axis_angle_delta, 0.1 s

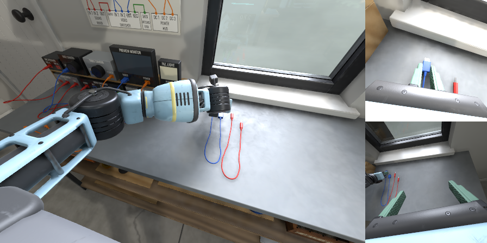R 505 -343 263, 69 11 -71, 15 -99 -1, 110. L 735 41 19, 71 6 -71, 9 -100 0, 19. Base. Head 17 46. Camera 231 24 430, 67 21 -72, 29 -96 0

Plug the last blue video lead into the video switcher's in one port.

right position: 0.0 0.0 0.0
left position: -0.8 0.1 3.5; rotation: -0.64 -0.74 0.22 0.1; gripper: 0.0
base: 0.0 0.0 0.0
